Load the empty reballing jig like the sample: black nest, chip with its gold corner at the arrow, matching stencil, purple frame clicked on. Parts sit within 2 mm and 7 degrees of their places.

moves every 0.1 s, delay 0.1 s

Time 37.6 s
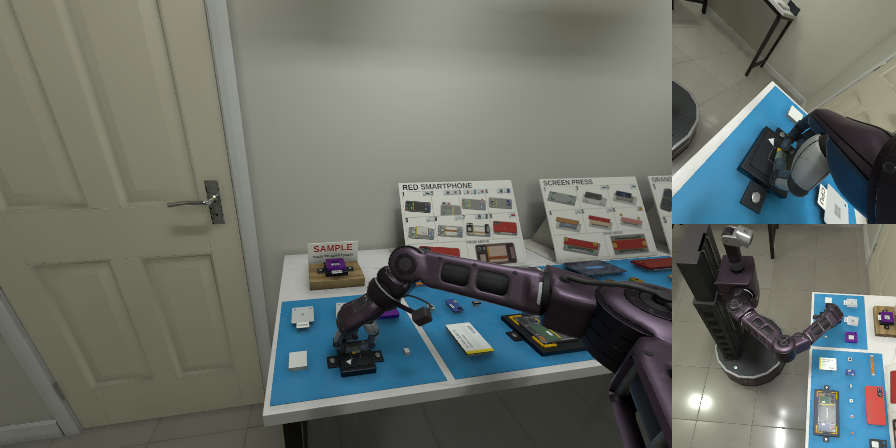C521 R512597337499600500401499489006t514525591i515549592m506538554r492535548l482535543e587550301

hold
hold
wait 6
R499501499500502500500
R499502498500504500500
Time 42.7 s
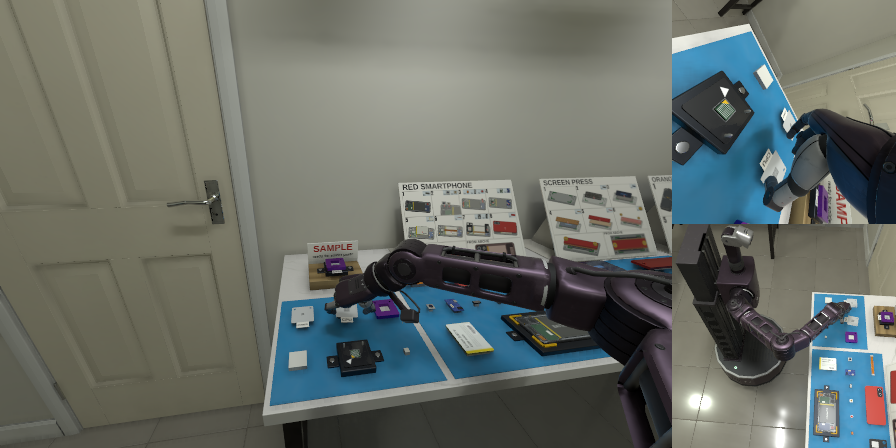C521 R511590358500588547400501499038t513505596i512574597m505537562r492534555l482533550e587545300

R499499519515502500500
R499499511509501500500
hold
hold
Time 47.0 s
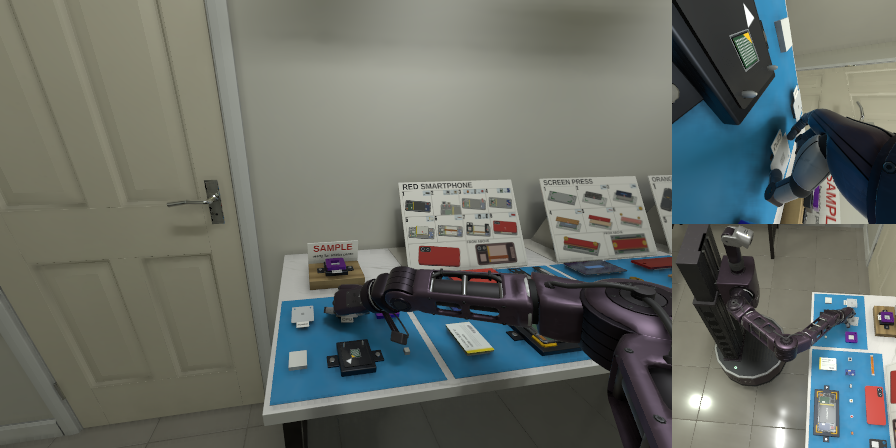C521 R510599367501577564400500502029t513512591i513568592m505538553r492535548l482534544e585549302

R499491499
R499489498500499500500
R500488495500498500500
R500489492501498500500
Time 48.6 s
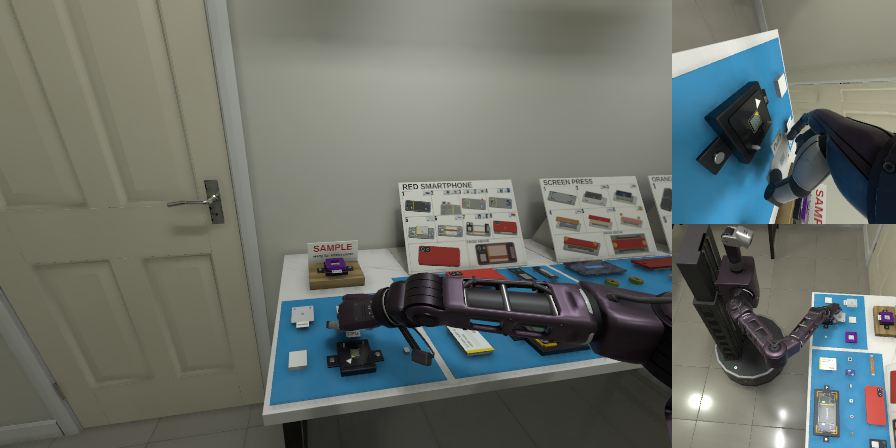C520 R512593349496576565400500494029t513512591i513568592m505538553r492536547l482535543e595548295

R500500484
R501500484499498500500
R501500485
R501501485500499499500
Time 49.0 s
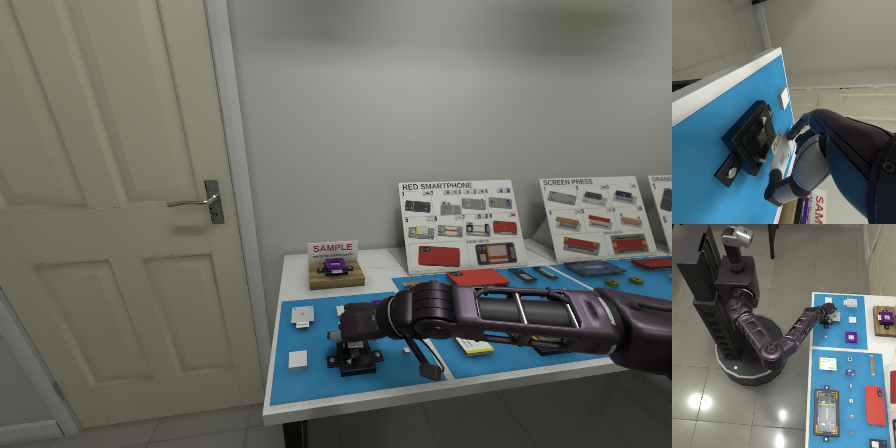C520 R512593343494576564400500491029t513512591i513568592m505538553r492536547l482535543e597548292

R501501485500498499500
R500501485500498500500
R500501486
R501501487500499500500
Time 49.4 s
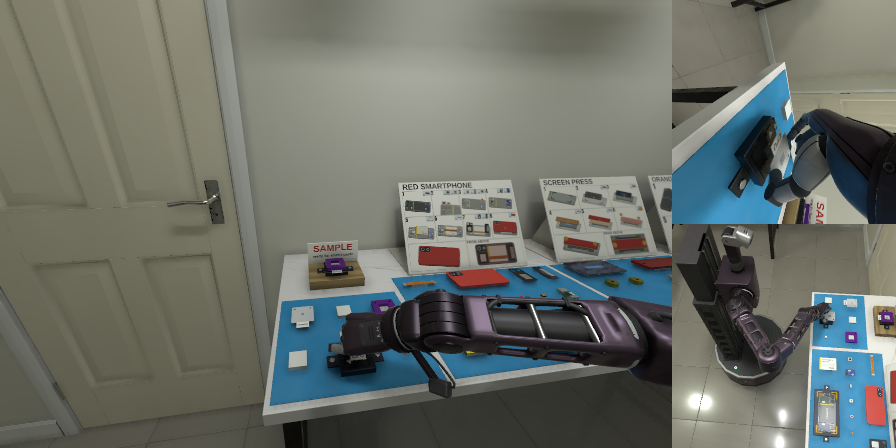C520 R513594337493576564401500489029t513512591i513568592m505538553r492536547l482535543e600549290

R500501492
hold
R499500499
hold
hold
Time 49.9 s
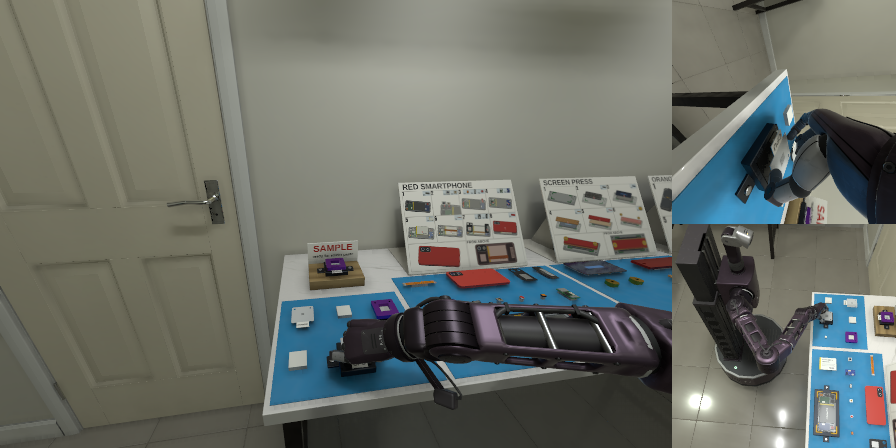C520 R513594334493576564401500488029t513512591i513568592m505538553r492536547l482535543e601549288

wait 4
R499501499501499500500
R499503499
R500504499
R500503500
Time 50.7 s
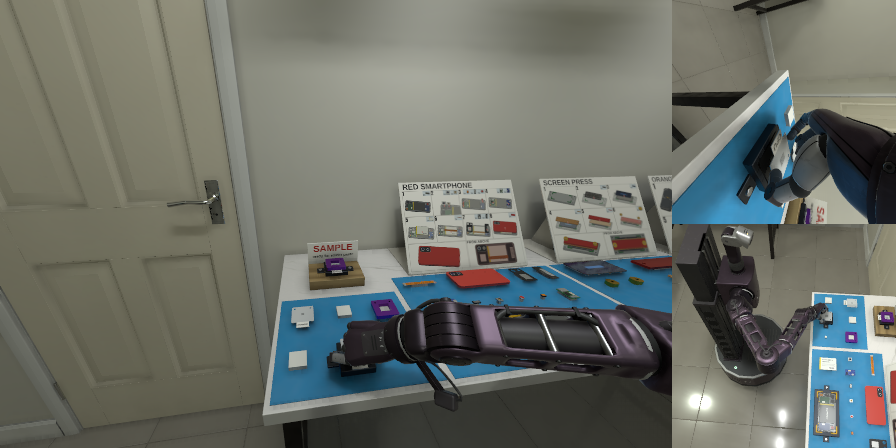C520 R513595334492576565401500487029t513512591i513568592m505538553r492536547l482535543e601550288

R499503500
R499504499
R499505499
R499504499
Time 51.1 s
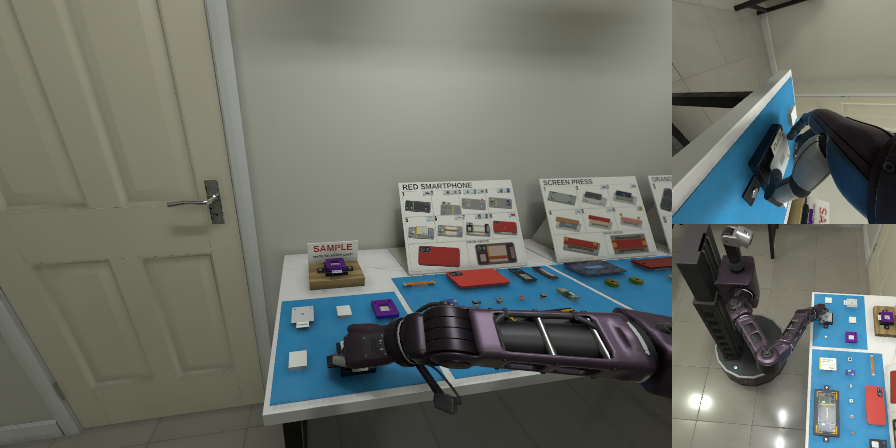C520 R513596334492576565401500487029t513512591i513568592m505538553r492536547l482535543e601551288

R499502500
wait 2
R499500499
Rt501507498i501492498
Rt500503500i500497500
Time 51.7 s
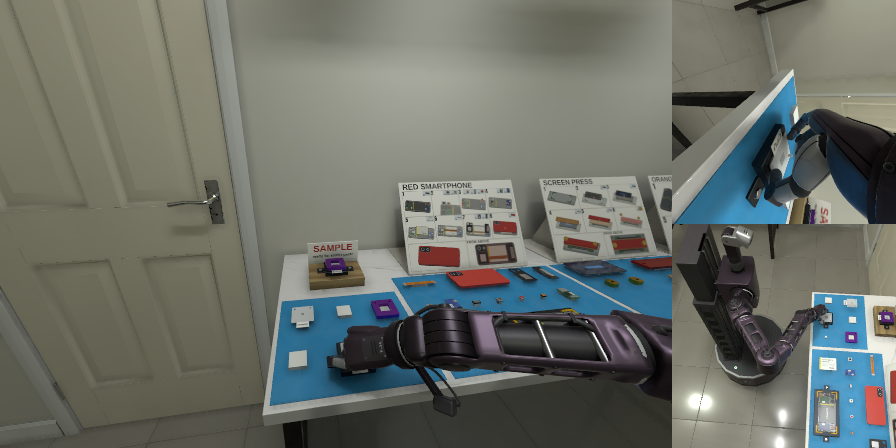C520 R513597334492576565401500487029t513512591i513568592m505538553r492536547l482535543e601551289

Rt500499500i500501500
Rt499496501i500503502
Rt500495502i500505503
Ri500503502m500499503r500499502l500500501
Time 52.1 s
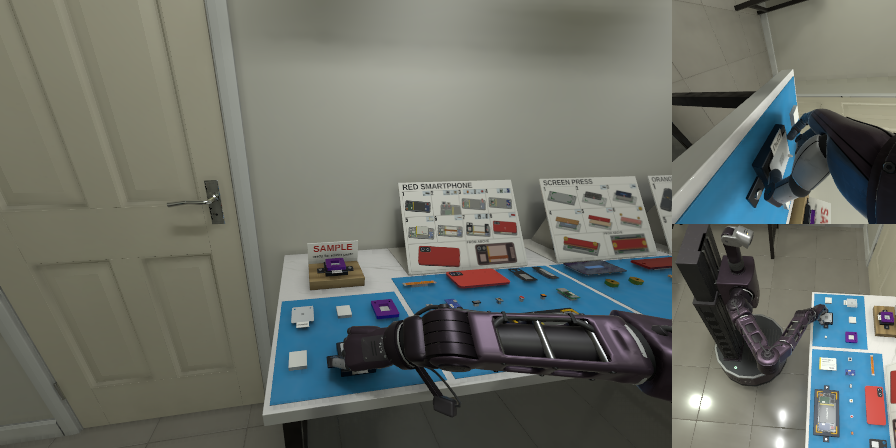C520 R513597334492576565401500487031t513510592i513569593m505538553r492536547l482535543e601552289

Rt500498501m500499506r500498505l500500503
R499498499r500499505
R499497500l500499501
R499495500m500500502r500500502l500500501
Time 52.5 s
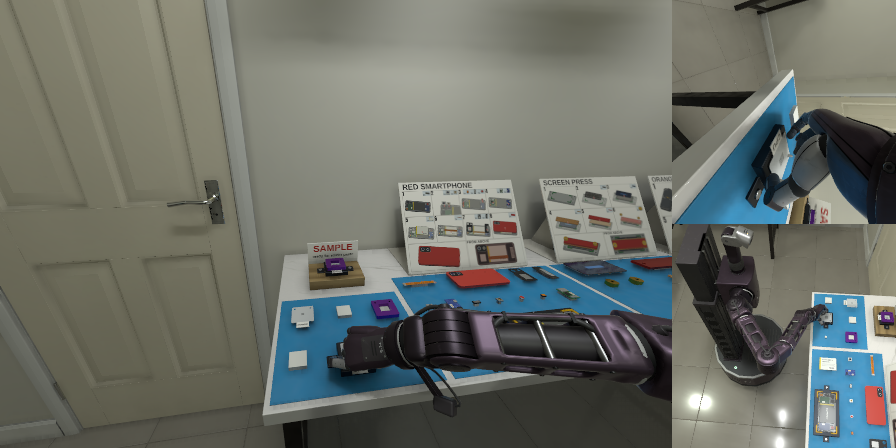C520 R513597334492576565401500487035t513507593i513572595m505537558r492534551l482535545e601551289

R499493499m500500503r500500502l501498503
R500493499l500499502
R500495500m500500502r500500502
Rl500500501
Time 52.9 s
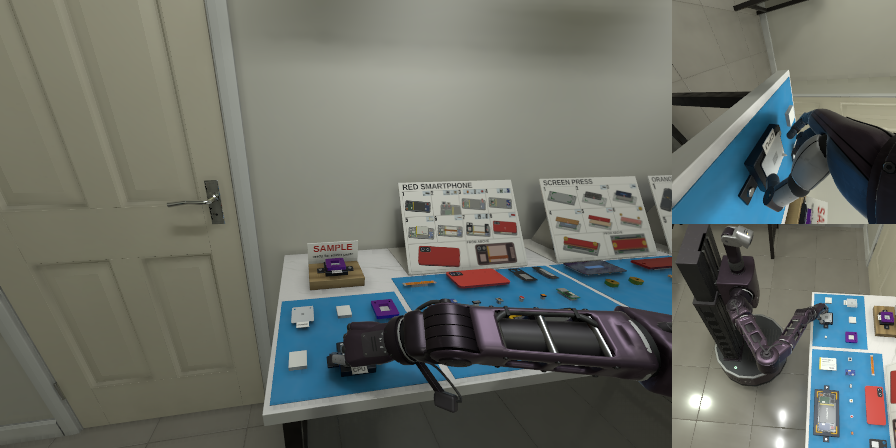C520 R513595334492576565401500487035t513507594i513572595m505537561r492534554l482533548e601550288

Rm500500501l501499502
R499499499
hold
Rl500500501
hold
R499499500t500498503i500504505
R502494504t500494507i500506507
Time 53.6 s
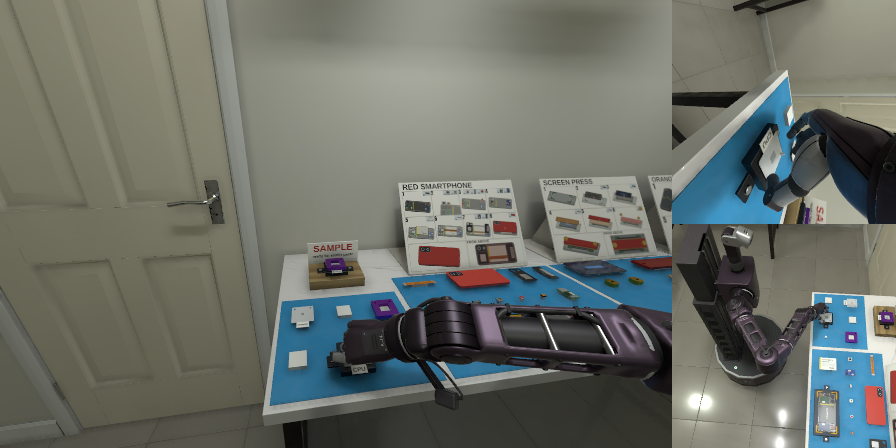C520 R513594334492576565401500487035t513507594i513572595m505537562r492534555l482533550e601550288

R505489511
R513491524e502494496
R520496537500499500500e501497498
R524497544
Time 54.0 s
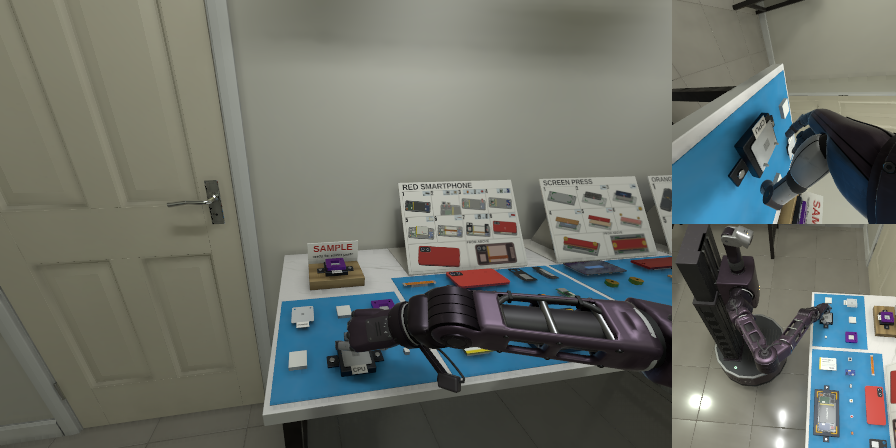C520 R516591339492576565401500487044t513501600i513578601m505537562r492534555l482533550e602548287

R525498547
R525498546500500500500
R524498544
R519498536500499500500
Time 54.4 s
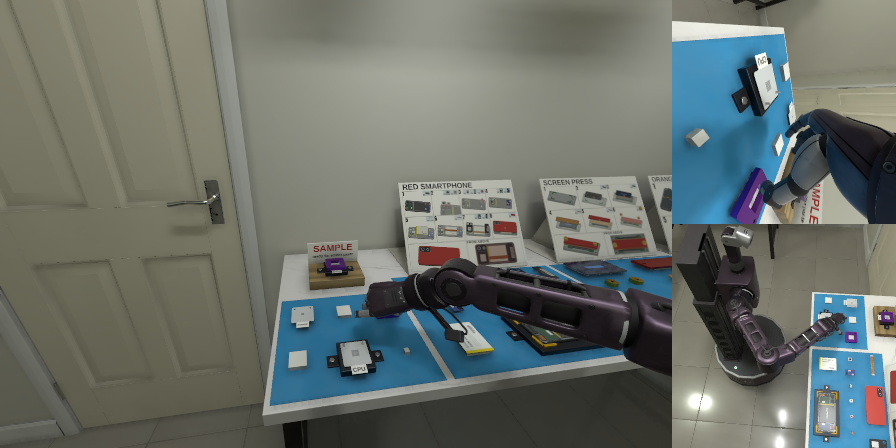C521 R527590359491576564401500486044t513501601i513578602m505537562r492534555l482533550e600550289

R513498526
R507499513
hold
hold
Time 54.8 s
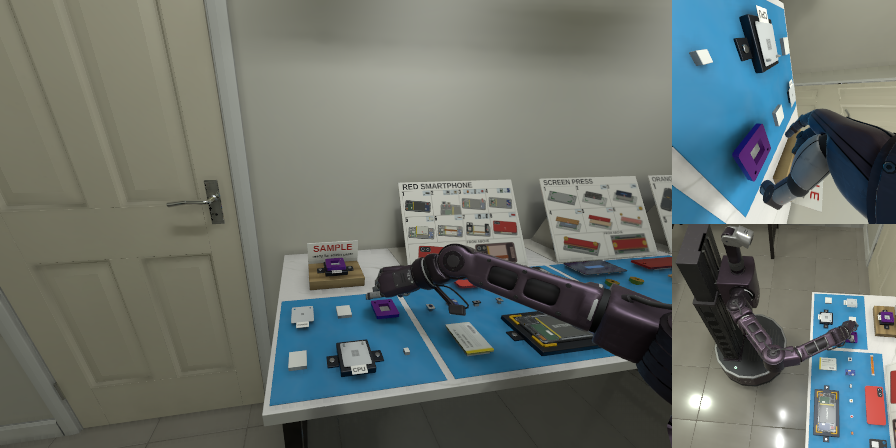C521 R533590370490577563401499485044t513501601i513578602m505537562r492534555l482533550e597553293

hold
hold
hold
hold
R499506499
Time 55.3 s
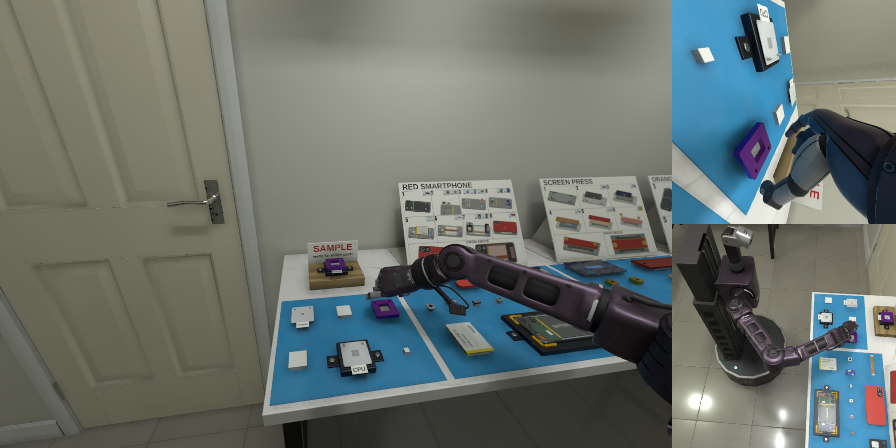C521 R533590370490576564401500485044t513501601i513578602m505537562r492534555l482533550e597553293

R499513499500500499500
R499518499e500502500
R499518499e499504502
R499514499
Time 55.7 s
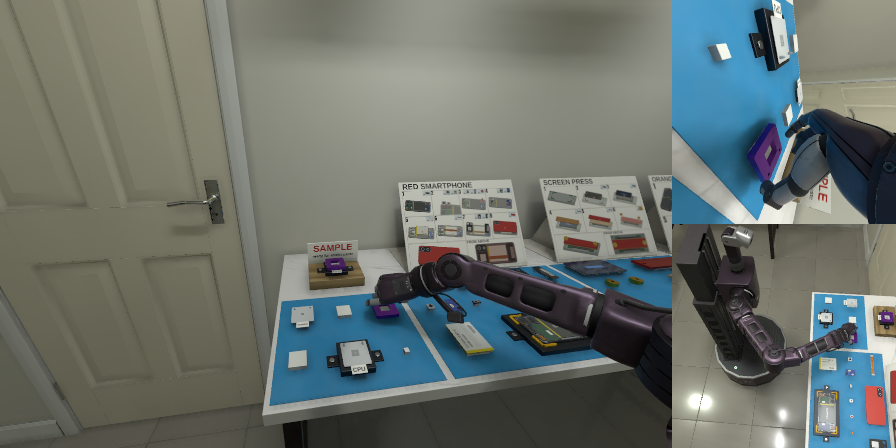C521 R533596370491577564401500485044t513501601i513578602m505537562r492534555l482533550e597554294

R500510499
hold
R499501499
hold
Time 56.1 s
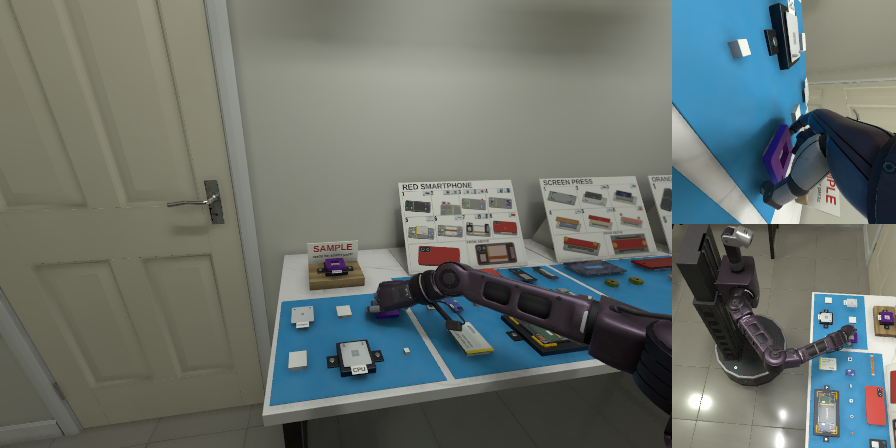C521 R533599370491576564401500485044t513501601i513578602m505537562r492534555l482533550e597556294

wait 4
Rt500504495i500495494
Rt500505494
Rt500505494i500496494
Rt500504495i500496495
Rt500503497i500495496
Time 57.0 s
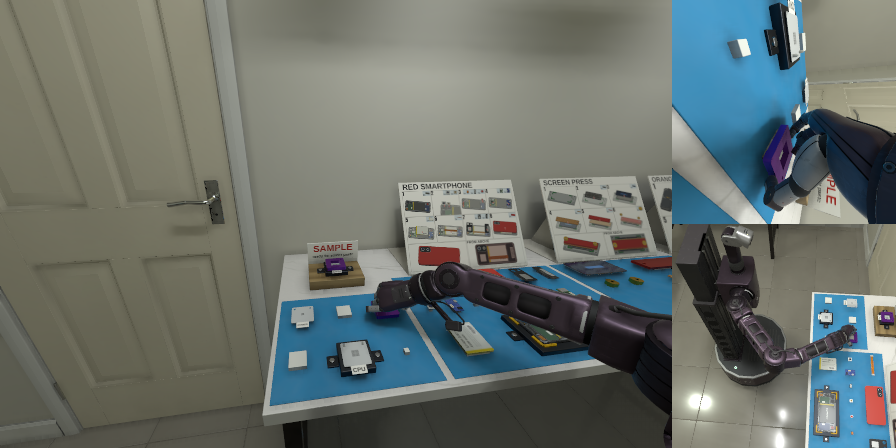C521 R533600370491577564401500485037t513506595i513573596m505537562r492534555l482533550e597556294

Rt500502502i500497501
Rt499505502i500494502m500500498r500500498l500500498
Rt500510501i501490501m500500497
Ri501490499r500500497l501500498
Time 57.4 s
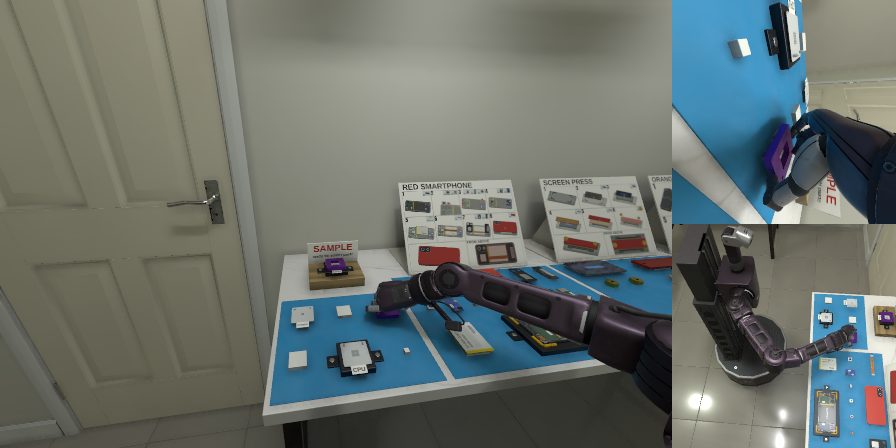C521 R533600370491577564401500485035t513506595i513572595m505537562r492534555l482533550e597556294

Rt500510499i501490498m500500497l501501498
Rr500500498
Rm500500497r500500498l500500498
Rr500500498l500500498
hold
Rm500500498r499500498l500500498
R499498499
hold
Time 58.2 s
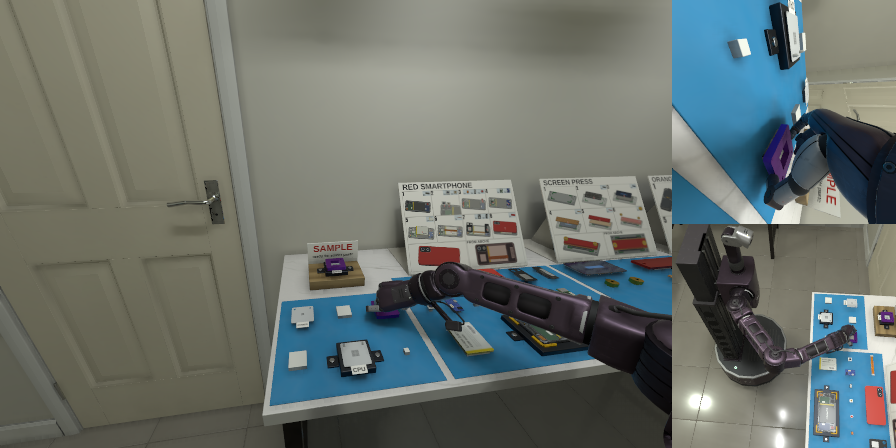C521 R533600370491577564401500485034t513507595i513571595m505537556r492534550l482533545e597556294

Rm500501498r500501499l500501499
hold
hold
R500495499
R499490499r500501499l500501499
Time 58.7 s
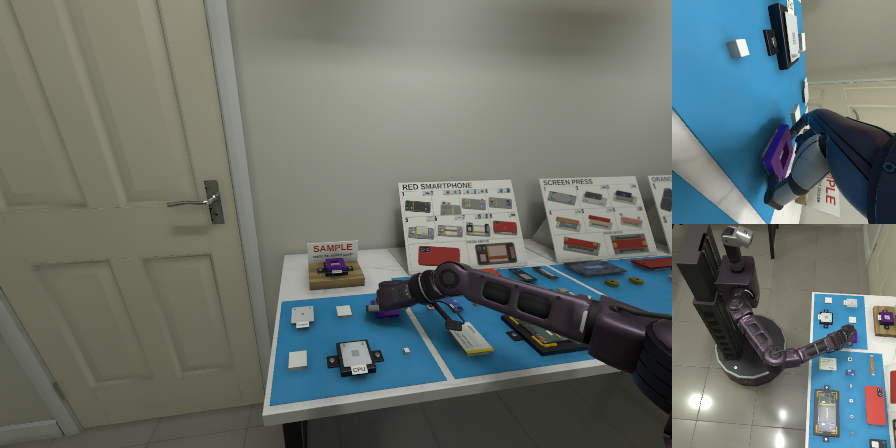C521 R533599370491577564401500485034t513507595i513571595m505538553r492535548l482534543e597556294

R497484496
R494481491
R487486480
R481493469
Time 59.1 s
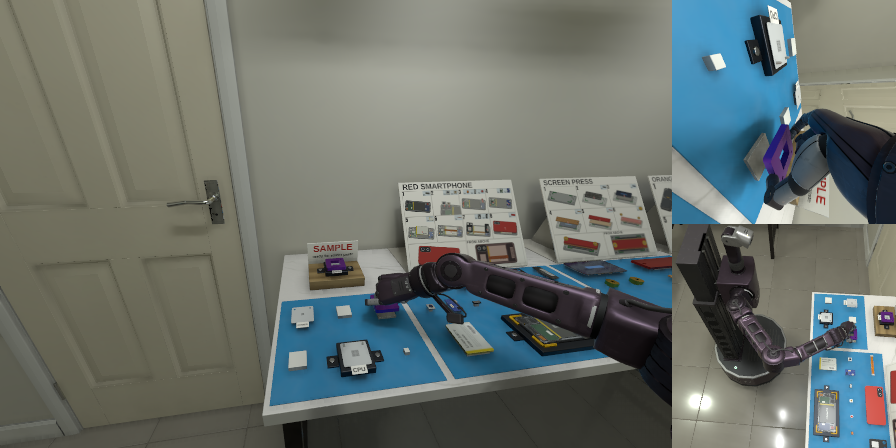C521 R531593368491576564401500486034t513507595i513571595m505538553r492535547l482535543e598554293

R476498462e506486490
R475499461
R476499462
R478500465
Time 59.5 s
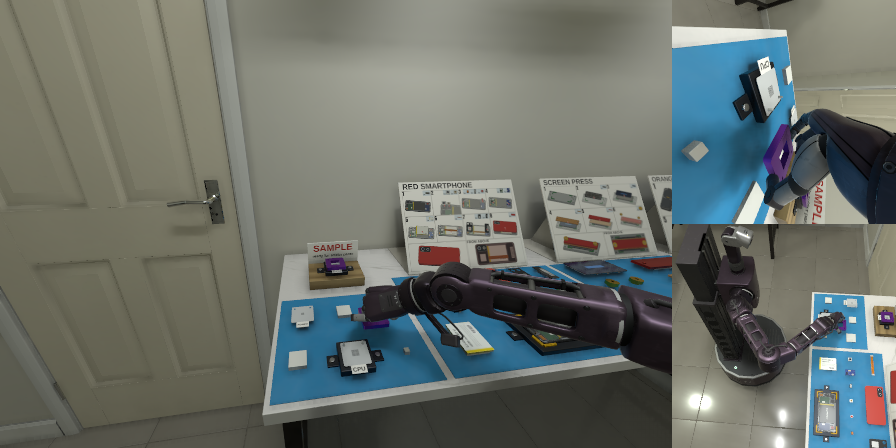C520 R522592353491576564401501486034t513507595i513571595m505538553r492535547l482535543e600548289

R480501468
R481501471
R485501477
R489501484
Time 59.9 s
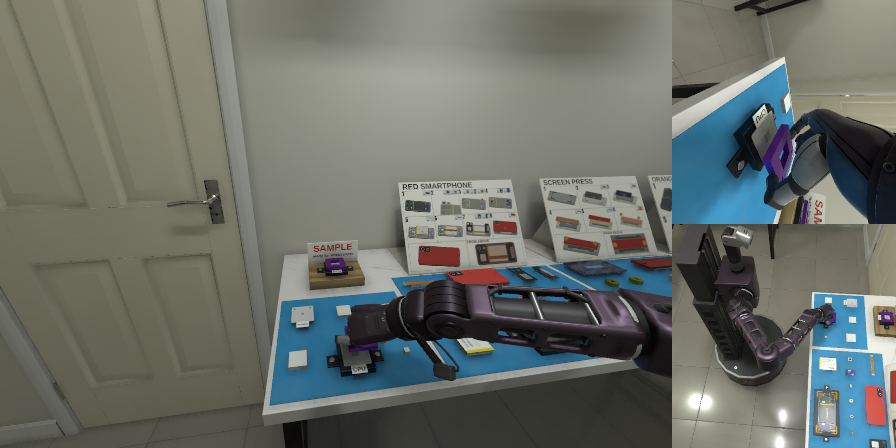C520 R514592340491576564401501486034t513507595i513571595m505538553r492535547l482535543e600546289

R494501492
R498500497500500499500
R499500499
R499500499500500500500
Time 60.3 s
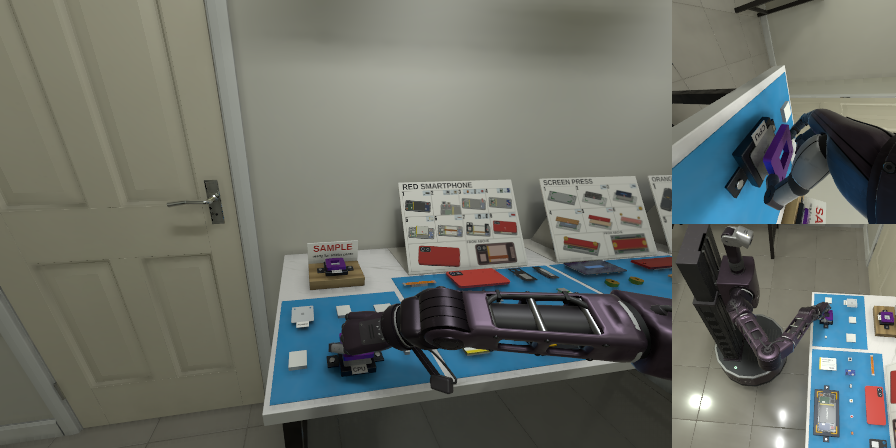C521 R513593337492576564401501486034t513507595i513571595m505538553r492535547l482535543e599546289

hold
hold
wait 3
R499502500
R499504500
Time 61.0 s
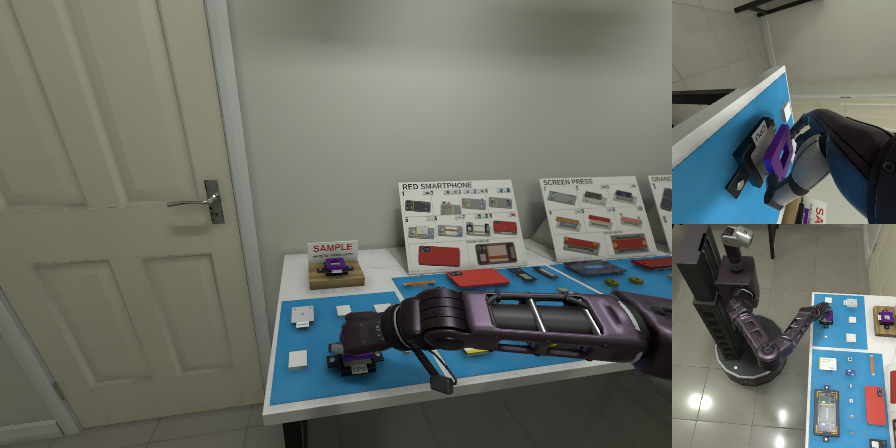C520 R513593337491576564401501486034t513507595i513571595m505538553r492535547l482535543e599546289

R500504500
R500503499
R499503499
R499503499
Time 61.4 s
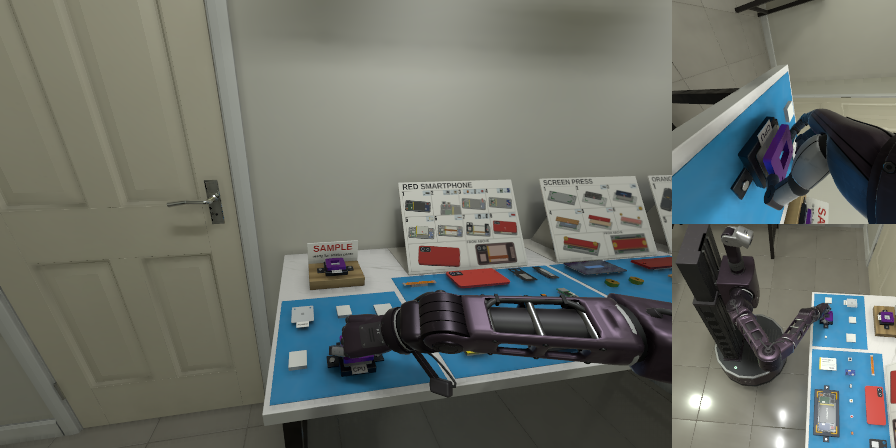C520 R513595337491576564401501486034t513507595i513571595m505538553r492535547l482535543e599547290

R499503499
R499503499
R499503499
R499503499
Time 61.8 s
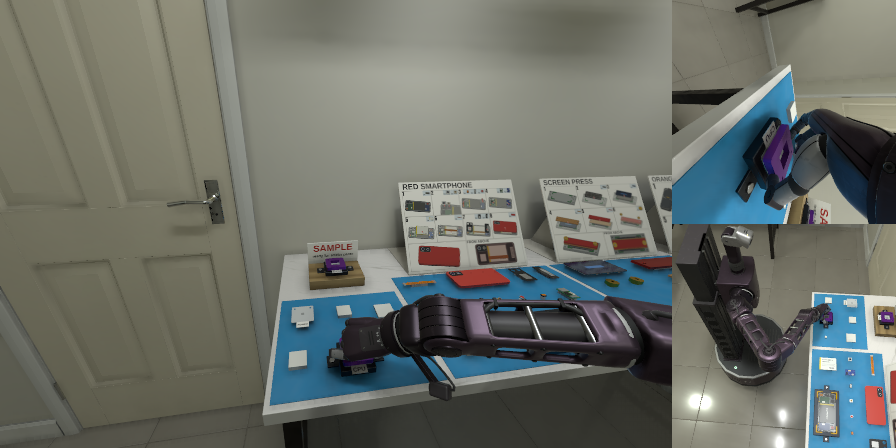C520 R513596337491576564401501486034t513507595i513571595m505538553r492535547l482535543e599548290

R499503500
R500503500
hold
hold
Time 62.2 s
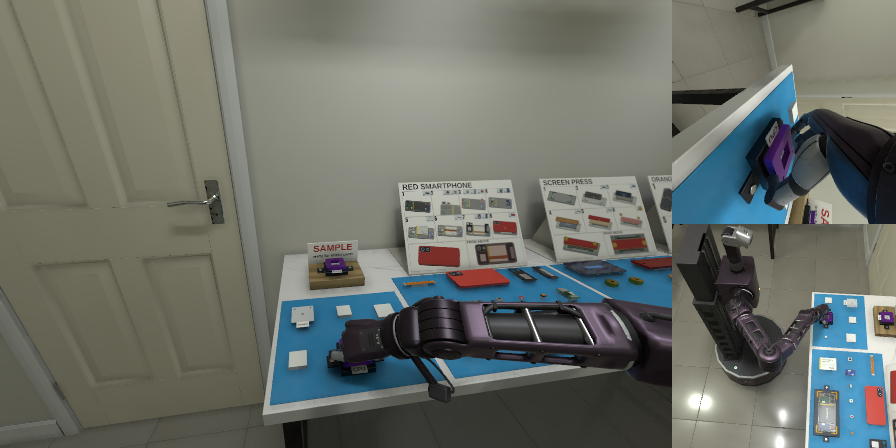C520 R513597337491576564401501486034t512507594i512571595m505538553r492535547l482535543e599549290

hold
R499500500
R499498500
R499496500
R499495500
hold
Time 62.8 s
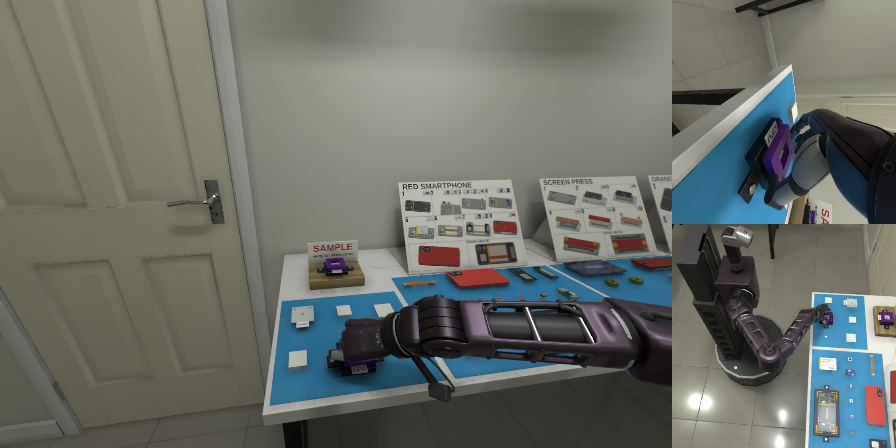C521 R513597337492577564401501486034t513507595i513571595m505538553r492535547l482535543e599548290

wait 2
R500498499t500505500i500495500
R500499499t499500500i499500500
Rt500498503i500502503
Rt499496505i500503505
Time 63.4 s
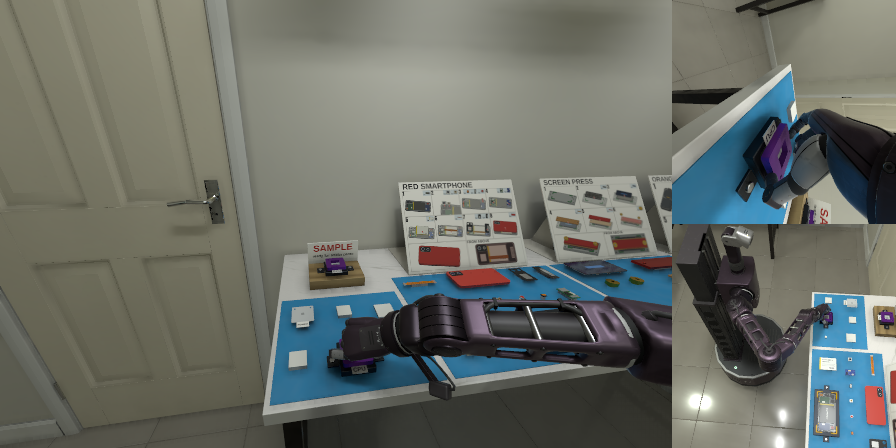C521 R513596337491576564401501486035t514507595i513572595m505538553r492535547l482535543e599548290

R499500499t500493508i500507509m500499502r500500501l500500501
R499499499t500495506m500499505r500498503l501497503
R499492498t500496503m500499506r500499505l500499503
R499483497t499498501m500500506r500499503l501498503e500489496
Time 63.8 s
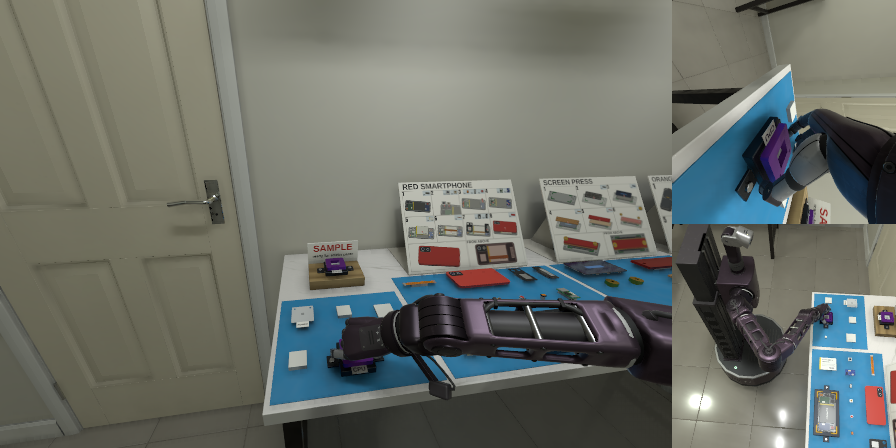C520 R513596337491576564401501486046t514500603i513580604m505537555r492535548l482534544e599548290

R500477493m500500504r500500502l500500504
R501474487m500500503r500500502
R502469478
R502466472i500501500r500500502l500500501
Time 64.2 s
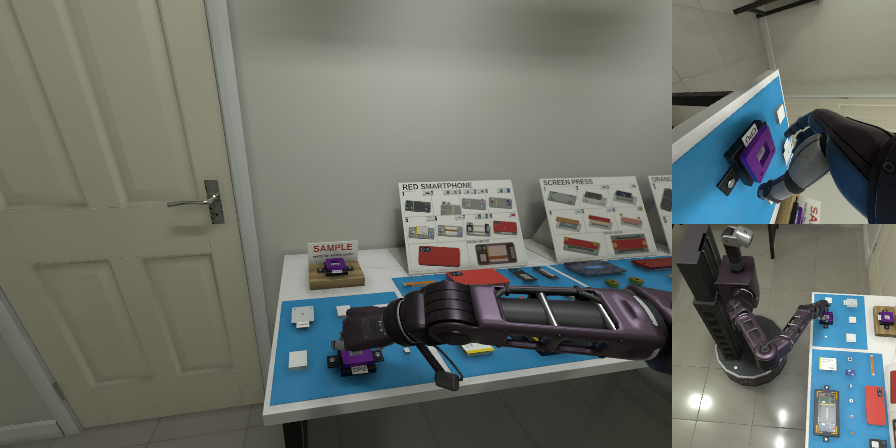C521 R513587335492576564401501486047t513498604i513580605m505537561r492534552l482533548e601544287

R502471473r500500502
R502479479l501500501
R500489489
R499496497r500500501
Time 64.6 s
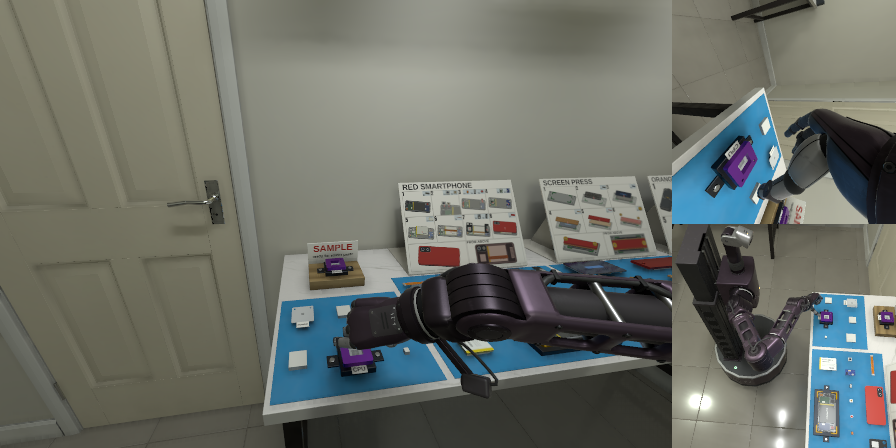C520 R514575324491576564401501486048t513498604i513581605m505537562r492534555l482533549e604540281

hold
hold
hold
hold
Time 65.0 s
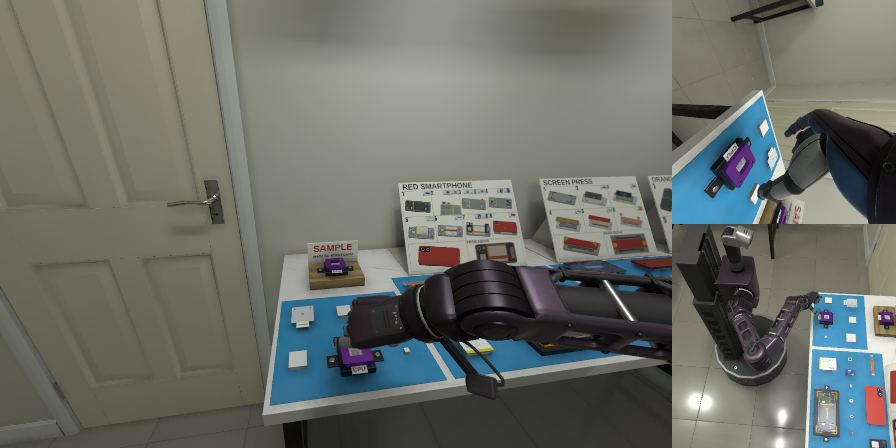C520 R514574324492576564401501486048t513498604i513581605m505537562r492534555l482533550e604540281

hold
R499500500
hold
R499500500
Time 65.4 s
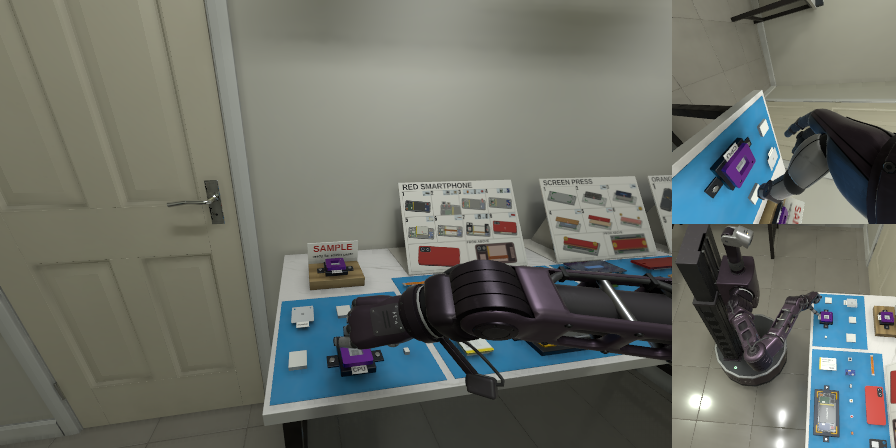C520 R514574324492576564401501486048t513498604i513581605m505537562r492534555l482533550e604540281

hold
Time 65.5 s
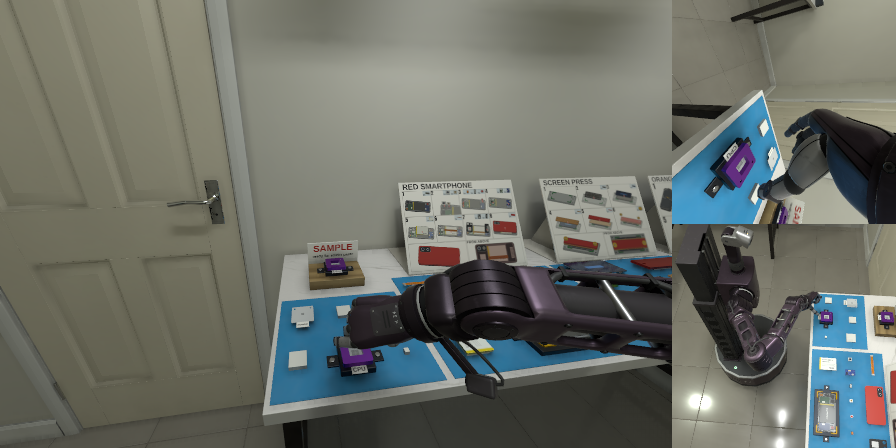C520 R514574324492576564401501486048t513498604i513581605m505537562r492534555l482533550e604540281

hold
hold
hold
hold
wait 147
done
